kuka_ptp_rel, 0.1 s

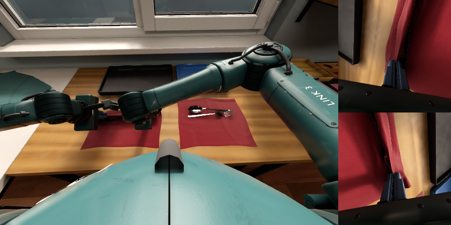R joints 89 -1 -103 104 -126 88 18, 410 83 33, 54 0 -84, 84 3 54, 2. L joints 72 74 -89 138 44 -70 -17, 405 262 34, 53 -1 -85, -85 -3 -53, 2. Torso joints 310. Base. Head 0 52. Camera 105 0 432, 62 0 -78, 0 -100 0

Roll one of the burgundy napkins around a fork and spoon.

R: PTP_REL {A1 -0.29, A2 -0.40, A3 -0.63, A4 0.57, A5 -1.03, A6 0.42, A7 1.16}
R: GRIP(0.0)
L: PTP_REL {A1 -0.85, A2 0.30, A3 -0.44, A4 0.73, A5 -2.09, A6 0.18, A7 1.28}
L: GRIP(0.0)
